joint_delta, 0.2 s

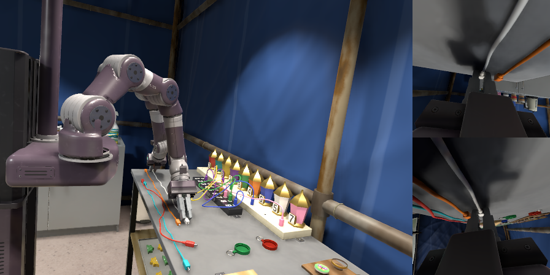R joints -32 37 54 72 -47 56 -18, 372 -154 848, 0 -72 -70, 100 0 0, 12. L joints 14 24 71 70 -89 44 -21, 373 425 848, 0 71 -70, -100 0 0, 11. Torso joints 740. Base. Camera 81 -902 1223, 40 91 -12, 91 -39 12

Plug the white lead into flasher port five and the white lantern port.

R502504496501498498500488 L502502500498499498500489
